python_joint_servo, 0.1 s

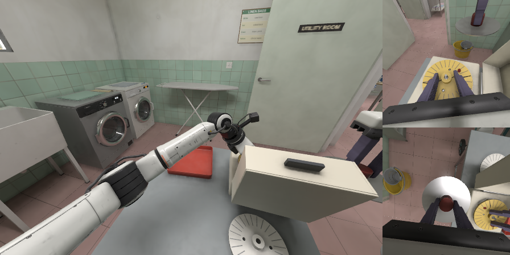R joints 108 65 -87 83 -84 110 -151, 465 -436 202, 0 0 -100, 15 99 0, 43. L joints 71 -7 -57 59 -108 64 -23, 564 -226 129, 16 -71 -68, -97 -23 0, 48. Torso joints 267. Base. Camera 160 9 483, 87 9 -49, 10 -99 0
right.servo_j([1.884, 1.130, -1.526, 1.453, -1.469, 1.911, -2.643])
right.gripper.move(0.043)
left.servo_j([1.241, -0.127, -0.990, 1.034, -1.888, 1.123, -0.405])
left.gripper.move(0.048)
torso.move(0.267)
base.move(0.000, 0.000, 0.000)

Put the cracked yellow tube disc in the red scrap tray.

right.servo_j([1.885, 1.130, -1.526, 1.453, -1.469, 1.913, -2.642])
right.gripper.move(0.033)
left.gripper.move(0.008)
